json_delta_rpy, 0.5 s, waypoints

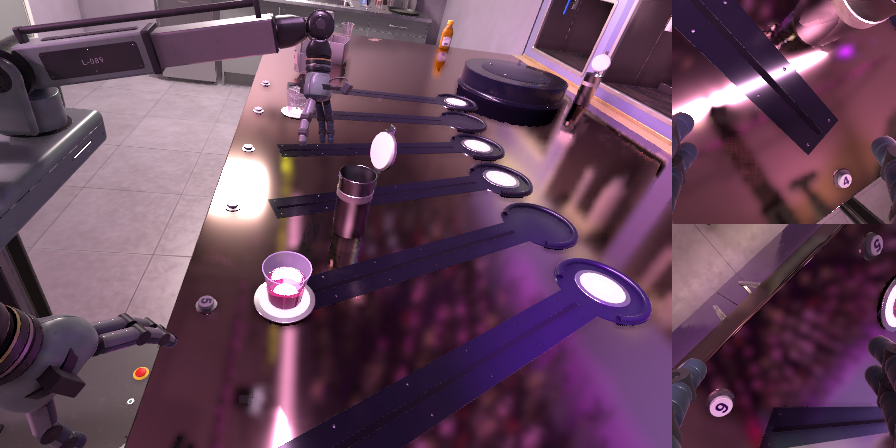R 467 -486 110, 29 35 -89, 53 72 45, 116, tips 0 -66 148, 12 68 148, -12 68 148. L 699 142 150, 5 -37 -93, -44 -84 31, 126, tips 0 72 146, 12 -71 147, -12 -71 147. Camera 645 -759 555, 12 80 -58, 99 -6 13

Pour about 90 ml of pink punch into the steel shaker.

{"right": {"position": {"x": 48.1, "y": 69.0, "z": -15.0}, "rotation": {"roll": 27.8, "pitch": 9.2, "yaw": -25.4}, "thumb": {"thumb_x": 0.0, "thumb_y": 2.3, "thumb_z": -0.6}, "index": {"index_x": 0.0, "index_y": -1.0, "index_z": -0.6}, "middle": {"middle_x": 0.0, "middle_y": -1.0, "middle_z": -0.6}}, "left": {"position": {"x": 15.1, "y": -26.4, "z": -20.5}, "rotation": {"roll": -17.4, "pitch": -17.6, "yaw": -12.8}, "grip": 0.95, "thumb": {"thumb_x": 0.0, "thumb_y": -5.4, "thumb_z": 1.2}, "index": {"index_x": 0.0, "index_y": 3.5, "index_z": 1.2}, "middle": {"middle_x": 0.0, "middle_y": 3.5, "middle_z": 1.2}}}
